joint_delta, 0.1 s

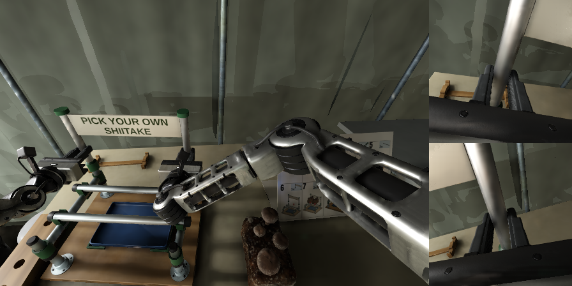R joints 79 4 -119 86 1 -99 -58, 571 -38 244, 96 -27 -9, -28 -96 0, 21. L joints 60 53 -86 78 -72 -22 -30, 663 289 244, 96 -27 -8, -27 -96 0, 21. Torso joints 462. Base. Camera 125 -20 609, 78 -18 -60, -23 -97 0

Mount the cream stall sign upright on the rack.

R485497495486490505512479 L487488501481478488514479 B500500500
